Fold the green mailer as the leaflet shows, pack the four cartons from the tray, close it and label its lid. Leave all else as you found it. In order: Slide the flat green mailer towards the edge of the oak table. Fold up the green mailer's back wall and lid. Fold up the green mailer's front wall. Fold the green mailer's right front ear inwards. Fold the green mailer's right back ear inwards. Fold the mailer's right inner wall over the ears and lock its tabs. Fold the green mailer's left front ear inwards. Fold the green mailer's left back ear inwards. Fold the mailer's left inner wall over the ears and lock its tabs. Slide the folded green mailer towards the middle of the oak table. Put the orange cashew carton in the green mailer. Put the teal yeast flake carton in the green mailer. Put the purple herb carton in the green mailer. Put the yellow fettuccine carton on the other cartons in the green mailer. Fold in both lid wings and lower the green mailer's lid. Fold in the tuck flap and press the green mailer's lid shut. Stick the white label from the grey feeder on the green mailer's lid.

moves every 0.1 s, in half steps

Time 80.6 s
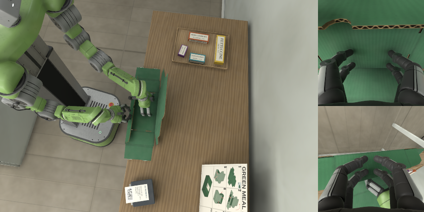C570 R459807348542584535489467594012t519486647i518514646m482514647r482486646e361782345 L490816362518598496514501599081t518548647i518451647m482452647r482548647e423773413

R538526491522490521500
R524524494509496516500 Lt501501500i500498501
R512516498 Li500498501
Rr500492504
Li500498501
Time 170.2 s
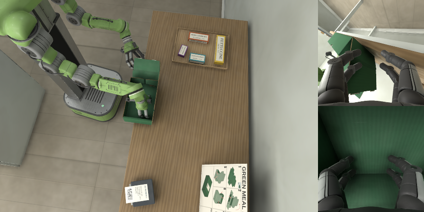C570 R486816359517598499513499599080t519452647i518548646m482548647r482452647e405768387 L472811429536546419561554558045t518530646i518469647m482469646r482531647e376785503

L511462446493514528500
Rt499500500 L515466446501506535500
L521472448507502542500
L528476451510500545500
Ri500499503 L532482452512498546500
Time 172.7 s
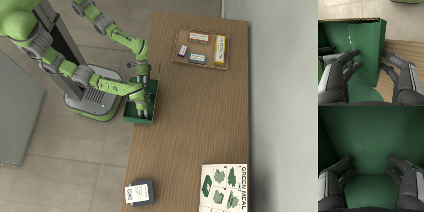C570 R486816359517599498513499599081t519452646i518549646m482548647r482452647e405768387 L483804397504594466516533593049t518531646i518466648m482470647r482531647e426764468

Ri500498503
Li500506499
Ri500497503 Lt501499501i500506499
Rt499500501 L503508497i500503499m500501500
L503520499t500493499i500510498m500510498r500490498
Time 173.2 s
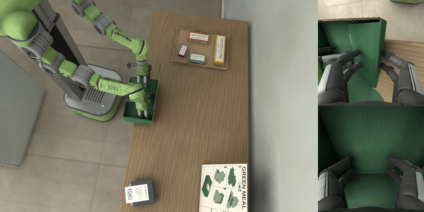C570 R486816359517598499513499599080t518452646i518549647m482548647r482452647e405768387 L483804397504594467516532593048t519531647i518467647m482470647r482531647e427764468

L503532499503500499500i500509498
L503540499504500500500t499493498i500510498
L501544496509500499500i500507499
Ri500498502 L502546494511500500500i500504500
L503544493511500500500i500502500m500503499r500494499
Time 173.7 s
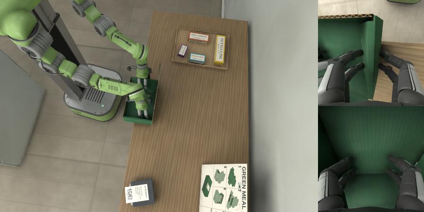C570 R486816360517598499513499599080t518452647i518548647m482548647r482452647e405768387 L483812398505596473516526595035t518526646i518475645m482477645r482525645e426766467

L501532492i500501500m500502500r500495500
Rt500501500 L500518494503500499500t500499500i500498500m500500501r500498500
Lt501500500i500497501m500498501r500499501
Lt500501500i500496501m500498501r500500501
Ri500499501 Lt500501500m500498500
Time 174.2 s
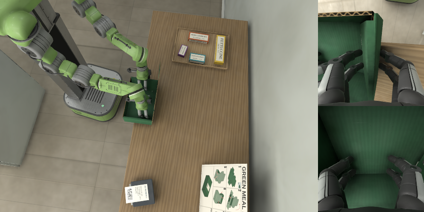C570 R486816359517598499513499599080t518452647i518548647m482548647r482452647e405768387 L483815397505597475516524596039t518527646i518472646m482475646r482527646e426766466

Lt500501500m500498500r501500500
hold
Ri500498502 Lt500499500i500502499m500502500r500497499
Rt500500501 Lt500495500i500507499m500507499r500493499
Lt500490498i500513497m500514497r500486497
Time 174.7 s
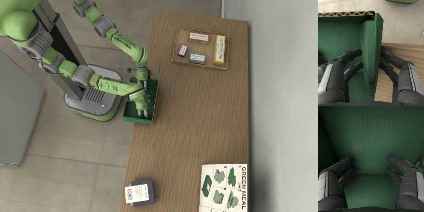C570 R486816359517599498513499599081t518452646i518549646m482548647r482452647e405768387 L483815397505597475516524596040t518528646i518472646m482474646r482528646e426766466

L503506499t500484495i500522493m500522493r500476492
Ri500497502 L502504501t500484495m500520493r500476492
L503502499t500482494i500517494m500518493r500474490
Ri500498503 L503502499t500482494m500517493r500474490
L502502501i500517494m500519493r500474490
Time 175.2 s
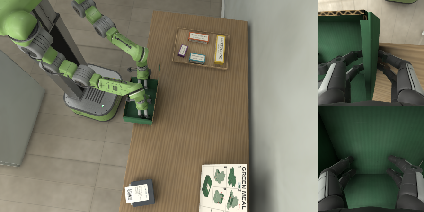C570 R486816359517599498513500599080t518452647i518548646m482548647r482452647e405768387 L483816399505597475516524596023t518520645i518482644m482483644r482520645e426767467

L504504501t500483493i500520492m500521491r500473489
L504504501t500482493i500522491m500523490r500473488
L503504503i500523491m500525489r500472488
Rt500499500i500497502 L504504506t500482492i500524490m500526488r500472487
L504504506t500482492i500524490m500525488r500472486
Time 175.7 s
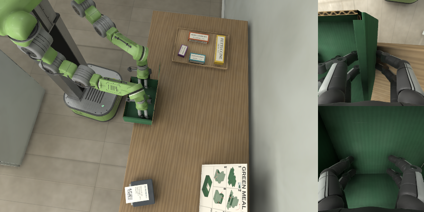C570 R486816359517599499513499599080t518453647i518549647m482548647r482452647e405768387 L483816400505597475516524596014t518516644i518486643m482487643r482516645e426767468

L503504503i500522490r500472485
L502504501502500501500t500483492m500521490r500472485
L501502496i500515493
Lt500485492i500516492m500519491r500474485
L501504496502500501500t500484492i500517491m500520490r500473484
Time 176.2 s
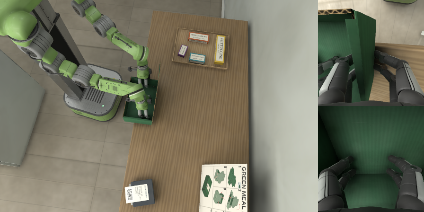C570 R486816359517599499513499599080t519452646i518548647m482548647r482452647e405768387 L484817400505597476516523596005t518512643i518491641m482492641r482512643e426767468

Lt500484491i500519490m500521489r500472483
Lt500483491m500522488r500471483
L501504496500500500500t500483490i500521489m500523487r500470481
Lt500482490m500524487
Li500523488m500525486r500469480
Lt500485493i500518491m500520490r500475486
L501504496t500495497i500506497m500507497r500491496
L503506499t500501500i500499500m500499500r500501500
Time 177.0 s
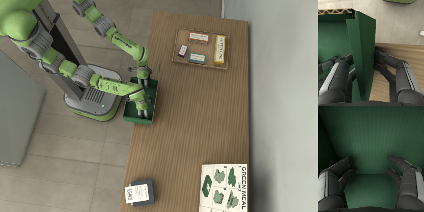C570 R486816359517599499513499599080t519452646i518548647m482548647r482452647e405768387 L484817400505597477516522596004t518512642i518491641m482491641r482512643e426767467

Lt500501500i500499500r500501500
Lt500501500i500499500m500499500r500501500
Lt500501500i500499500m500499500r500501500
Ri500497501 Lt500501500
Lt500501500
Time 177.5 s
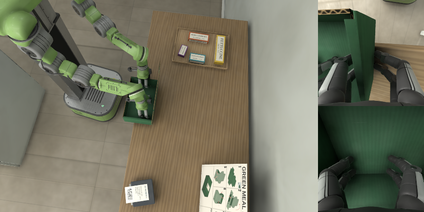C570 R486816359517599499513499599080t519452646i518548647m482548647r482452647e405768387 L484817400505597476516522596010t518514643i518488642m482489642r482514643e426767468

hold
Ri500497502
L503498499t500501500
L503470499496500500500
L503438499493500502500t500499500
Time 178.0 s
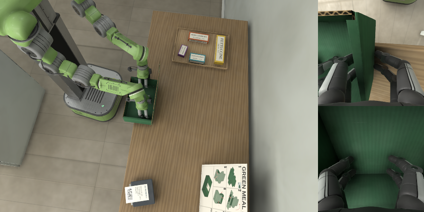C570 R486816359517599498513499599081t519452646i518549646m482548647r482452647e405768387 L484815401505597475516523596011t518515642i518488642m482488642r482514643e426767468

L503418497491500501500
L504422501492500503500
L508440518493500512500
Ri500496503 L510462534496502520500
L510496530i500499500m500499500r500501500
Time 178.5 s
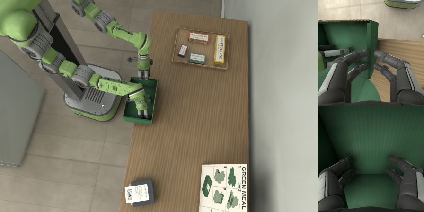C570 R486816359517599498513499599081t519452646i518548646m482548647r482452647e405768387 L484798404498595469514531594010t518514643i518488642m482488642r482515643e428759470

L506524511502500507500t500504502i500494502m500494502r500504501
L503542499t500506503i500492503m500492503r500506502
Rt499500501 L503538497t500507503i500492504m500492504r500506503
Rt499501501 L501534498i500491505m500491505r500504502
Li500489505m500489505
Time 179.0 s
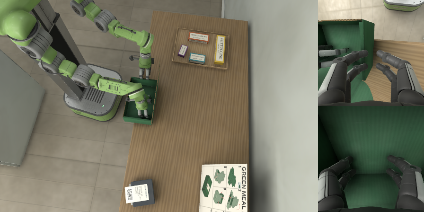C570 R486816360518598499513499599080t518451647i518547647m482548647r482452647e405768387 L485800406497595468514533594020t518521646i518485642m482485643r482521646e429760471

Rt500502500i500499502 Li500488505m500489505
Li500488505m500488505
Rt500503500 L501532492i500487506m500487505
Ri500500502 Li500486506m500486505
L499528491i500485506m500485506
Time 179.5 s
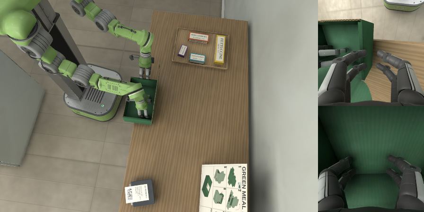C570 R486816360518598499514499599080t518451647i518546647m482548647r482452647e405768387 L485800407496594467514533593022t518521646i518483644m482483644r482521646e429761471

L500502489i500484506m500485506
Rt501504500i500501502 L501476487i500484506m500484505
L500472485i500485504m500485504
Li500492501m500492501
Lt500501500i500506498m500505498r500501500
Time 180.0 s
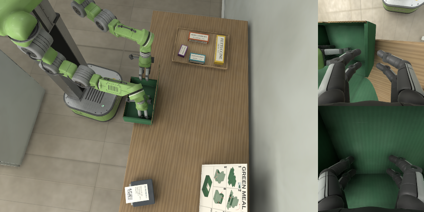C570 R486816359517598499513499599080t519454646i518550647m482548647r482452647e405768387 L484796405495595469513531594038t518522646i518468650m482468649r482521646e429758470

L503502499500500500500i500509497m500509497
Rt500500501i500497502
Ri500497502 L503506497t500501501
Ri500497502 L502510494
Rt500500501i500497502 L502522494r500501500
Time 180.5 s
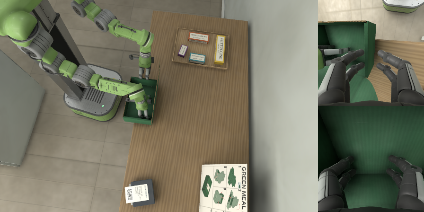C570 R486816359517599499513499599080t519453647i518549647m482548647r482452647e405768387 L484797405496595469513531594031t518523647i518476647m482476647r482522646e429758470

L501530496
Ri500497502 L503536497
L503536499
Ri500497502 L502530501i500502500m500502500
Rt499500500i500496502 L504516501
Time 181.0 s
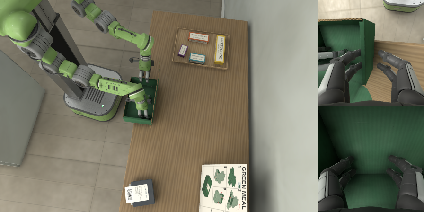C570 R486816359517598498513499599080t519453647i518549647m482548647r482452647e405768387 L484804405496595469513531594034t518523647i518474647m482474647r482523646e429761470

Li500505499m500505499
Rt499499500 Li500505499m500505499
Li500506499m500506499
Li500507499m500507499
Ri500496502 L503498503t501503500i500503499m500503499r500503500
Rt500499501e489516506 L503464503t501509500i500497499m500497499r500509500e505490498
R497534503 L505432510t500514500i500489499m500489499r500514500
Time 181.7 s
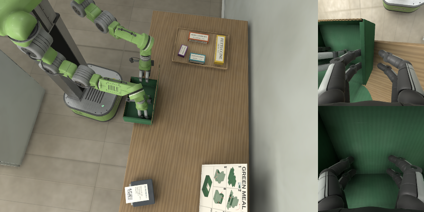C570 R486816359517599499513499599080t518453646i518549646m482548647r482452647e405767387 L484802405495595469513531594038t519527647i518473647m482473647r482526646e429761470

R497520503 L504430545t500516500i500482499m500483499r500517500
R500506506i500496502 L503460585i500485500m500485500
R510502523497502497500 L506484610502502501500i500492500m500492500
R522500541497502492500i500497501 L512492617503502499500
R537500536497502492500t500500499 L516502616505502498500
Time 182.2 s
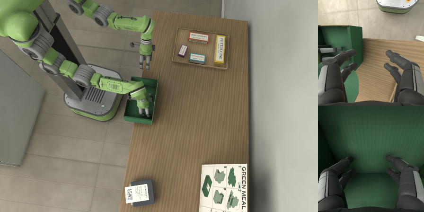C570 R489815363518598498514499599075t518452647i518542648m482548647r482452647e405767389 L486791425496595470514531594069t519542647i518457646m482458646r482543646e425758480

R550502520i500503500 L522512614507502498500
R559502504497500497500i500505499 L527518612507504498500
R562502496i500505499 L529520611508504497500
R561502492i500505499 L529518611513506494500
R559502491i500505500 L528518610518508492500
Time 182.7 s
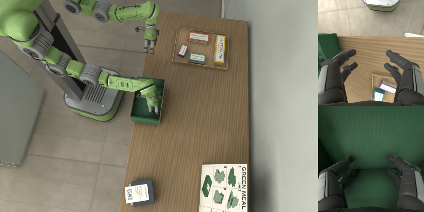C570 R503816364520598497514500599079t518452646i518546647m482548646r482452647e417762388 L493795453498597476518524595069t519542647i518457646m482458646r482543646e424759489

R559500493i500504500 L526518609521510489500
R559500493r500499500 L526518609524512488500
R561500492i500503500 L526518607525512486500
R557500492i500502500 L525516600524512488500
R535500494i500501500 L515512566516508491500
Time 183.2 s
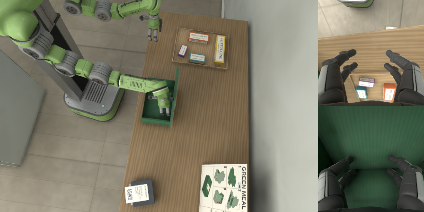C570 R519816362520598497514500599082t518452646i518549647m482548646r482452647e432752384 L500800481507600494529504596069t519542647i518457646m482458646r482543646e424764494

R510498497499498497500
R485494500
R471482503i500499500
R464450505
R466418504
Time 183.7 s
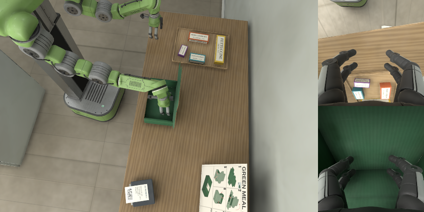C570 R516811362521598497513500599082t518452646i518549647m482548646r482452647e429753385 L501800485508600497530500595069t519543647i518457646m482458646r482543646e424765494

R462404498500502500500i500499500
R452410490501506503500
R436438472501510503500
R421464456501516503500 L498498499
R410486445501518503500
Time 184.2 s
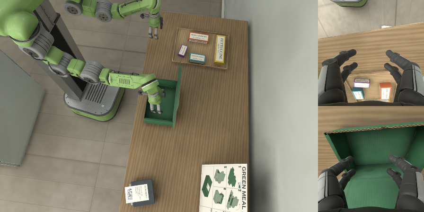C570 R503794358521598496520500598081t518452646i518549647m482548646r482452647e419751385 L501800485508600497530500595069t519543647i518457646m482458646r482543646e424765494

R409492442501520503500
R409498442500520504500
R409500442500520504500
R411498443501520503500
R409498442501520503500
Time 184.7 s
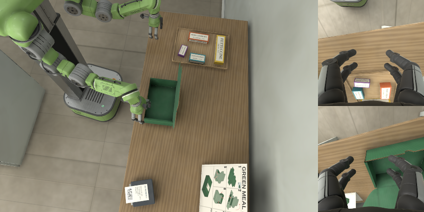C570 R480793343519598493536500593081t518452646i518549647m482548646r482452647e404755382 L501800484508600497530500595069t519543647i518457646m482458646r482543646e424765494

R409498441501522503500
R409500441500520504500
R411500443500520504500
R417498448501518503500
R445498465501512503500
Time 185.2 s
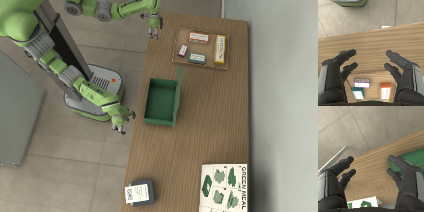C570 R458792328515598491552500585081t518452646i518549647m482548646r482452647e392756380 L501800484508600497530500595069t519543647i518457646m482458646r482543646e424765494

hold
R496500500499502502500
hold
R499498502
hold
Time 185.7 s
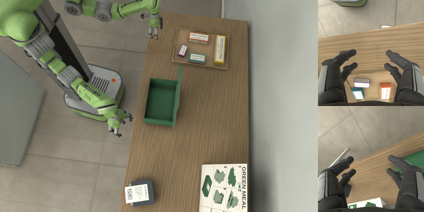C570 R455792327514599491554500584081t518452646i518549647m482548646r482452647e391756380 L501800484508600497530500595069t519542647i518457646m482458646r482543646e424765494

hold
L497498503
R500500500 L496496505
L496496505
hold
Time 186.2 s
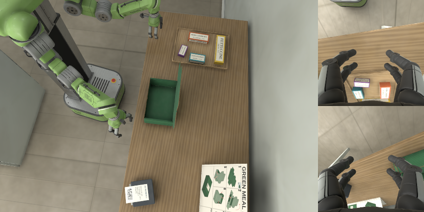C570 R456792326514599491554500584081t518452646i518549647m482548646r482452647e392756380 L501800485508600497530500595069t519542647i518457646m482458646r482543646e424765494

hold
L497498501
R497492501 L497492501
R497478501e503494497 L497478501e502482501
R498470499e504488495 L497472501e503476499
R498474499e503484497 L498476499e502478501
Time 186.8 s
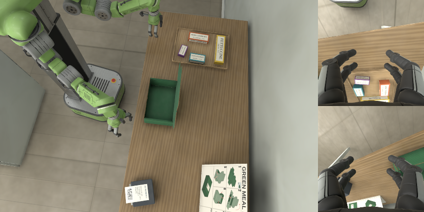C570 R456788326514599491554500584081t518452646i518549647m482548646r482452647e392755379 L501796485508600497530500595069t519543647i518457646m482458646r482543646e424762494

R499480502e500482500 L498482499e502482501
R499482502e500482500 L499482502e502482501
R499480502e500482500 L499480502e502482501
R497482501e500484500 L497482501e502484501
R497480501e500484500 L497482501e502484501
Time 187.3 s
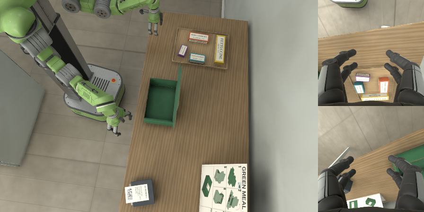C570 R456784326514599491554500584081t518452646i518549647m482548646r482452647e392750379 L501791485508600497530500595069t519543647i518457646m482458646r482543646e424757494

R498482499e500484500 L497482501e502484501
R498482499e500482500 L499482502e502482501
R499480502e500482500 L500480500e502480501
R499480502e500482500 L497480501e502480501
R499480502e500482500 L497480501e500482500
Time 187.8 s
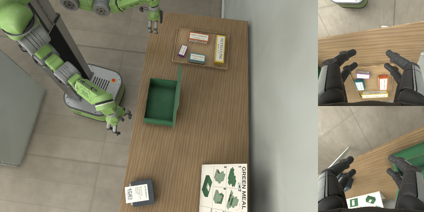C570 R456779326514599491554500584081t518452646i518549647m482548646r482452647e392745379 L501787485508600497530500595069t519543647i518457646m482458646r482543646e424753494

R497482501e500482500 L497482501e500484500
R497482501e500484500 L498482499e502484501
Re500488500 Le500488500
L499496502
Re500498500 Le500498500
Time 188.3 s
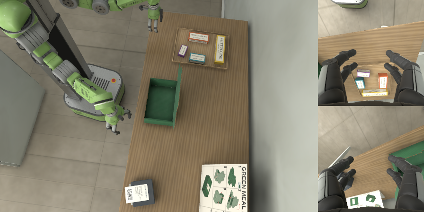C570 R456777326514599491554500584081t518452646i518549647m482548646r482452647e392742380 L501784485508600497530500595069t519543647i518457646m482458646r482543646e424749494

hold
hold
B502501499
B508504497
B517510494
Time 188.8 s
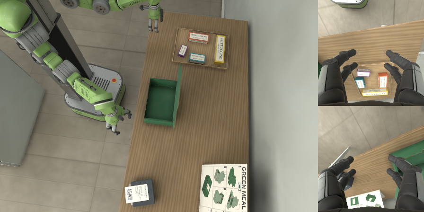C570 R456776326515598491555500584081t518452646i518549647m482548646r482452647e393742380 L502784485509600497531500595069t519543647i518457646m482458646r482543646e425749494

B528516491
B538521487
B547525484
B552528482
B555530481
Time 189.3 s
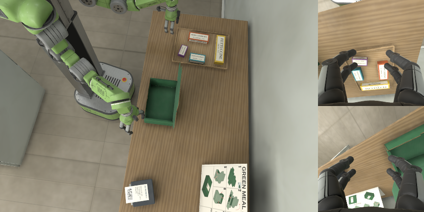C570 R475777326514599490559500581081t518452646i518549647m482548646r482452647e412742382 L529784482508600497536500593069t519543647i518457646m482458646r482543646e449749495

B555530481
B554530481
B550527483
B544524485
B537520487
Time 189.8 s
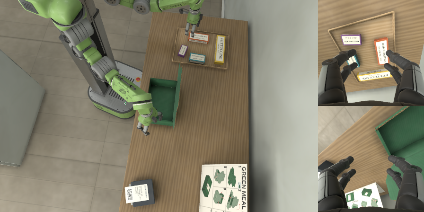C570 R496777325513599489564500577081t518452646i518549647m482548646r482452647e436742385 L559785477507600496541501591069t519543647i518457646m482458646r482543646e481749495

B527515490
B517509494
hold
hold
hold
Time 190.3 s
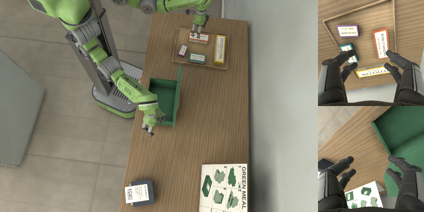C570 R499776324513599489565500576081t518452646i518549647m482548646r482452647e443742385 L566784475508600496543500590069t519543647i518457646m482458646r482543646e490749494

hold
hold
hold
hold
hold
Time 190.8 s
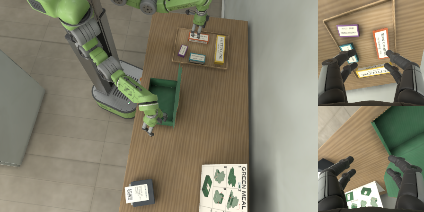C570 R500777324513599489565500576081t518452646i518549647m482548646r482452647e444742385 L566784475508600496543500590069t519543647i518457646m482458646r482543646e491749494

hold
hold
L518532526502482505500
L537568549504464512500
L539594554504462512500
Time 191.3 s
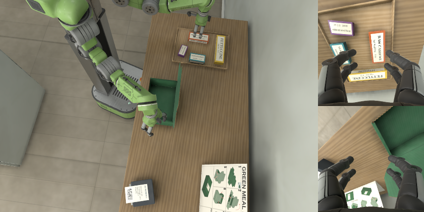C570 R500777324513599489565500576081t518452646i518549647m482548646r482452647e444742385 L570793481503600499528501596069t519543647i518457646m482457646r482543646e494750495

L529592541503472508500
L514562525503484503500
hold
hold
hold
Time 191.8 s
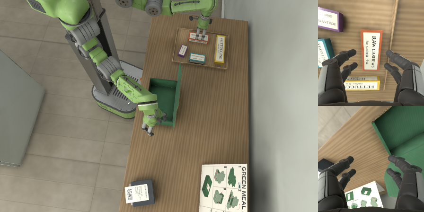C570 R500777324513599489565500576081t518452646i518549647m482548646r482452647e444742385 L573803485500600500519500598069t519543647i518457646m482457646r482543646e498754496

L499520502501498498500e497500501
L500544504500496500500
L500556506
L499552504
L497532501
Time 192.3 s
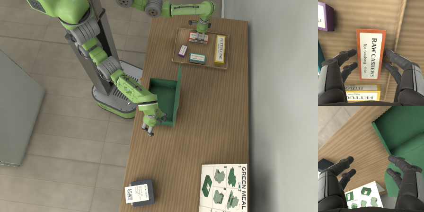C570 R500777324513599489565500576081t518452646i518549647m482548646r482452647e444742385 L573814486499600500517500599069t519542647i518457646m482457646r482543646e497757496

hold
hold
R484500466 Lt500497499i500503500m500503500r500497500
R470502430 Lt500495499i500505500m500505500r500495500
R461502407 Lt500495500i500505500m500505500r500495500
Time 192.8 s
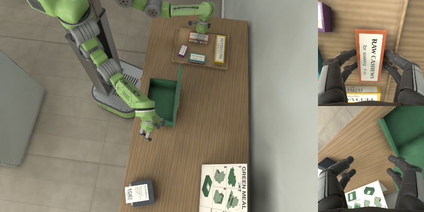C570 R497777317513599489565500576081t518452646i518549647m482548646r482452647e444741381 L573815486500600500517500599064t519540646i518459646m482460646r482541646e497758496

R462502412 Lt500495500i500505500m500505500r500495500
R473500444 Lt500495500i500505500m500505500r500495500
R488498480 L497492501t500495500i500505500m500505500r500495500
L496454500t500501500i500501500m500505500r500495500
L490416494499500497500t500498500i500504500m500503500r500497500
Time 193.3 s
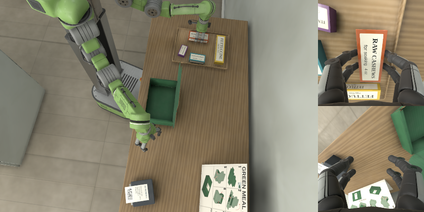C570 R492777305513599489565500576081t518452646i518549647m482548646r482452647e444740374 L573809485500600500517500599056t519536647i518464647m482464647r482535647e496757496

R497496501498500499500 L470410467498500493500t500494499i500510499m500509499r500491499
L447434438498500493500t500488498i500515497m500515497r500485497
L431460419499500491500i500515497m500516497r500484497
R497500501 L426474410497498490500i500515497
L424484410497498490500
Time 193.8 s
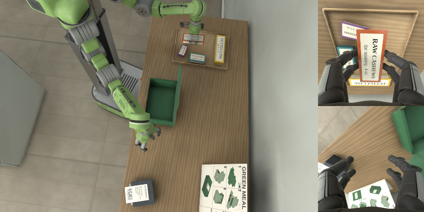C570 R492777305513598489565500576081t518452646i518549647m482548646r482452647e444740374 L560797470508600499516499599052t519534647i518466647m482466647r482534647e484753494

L425484412497498490500
L425484412497500490500e454504497
L423484412497500490500
R499498502 L420486415497498492500
L416486418
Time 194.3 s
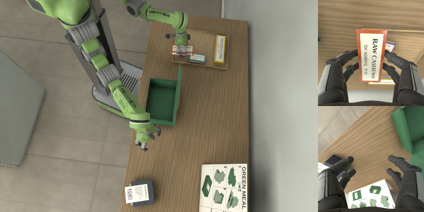C570 R492777305513598489565500576081t518452646i518549647m482548646r482452647e444740374 L542793448517599499515499599052t519534647i518466647m482466647r482534647e472753494

L412488422498500499500
L411488426
L409488425
L412490424497498501500
L423492416499498504500
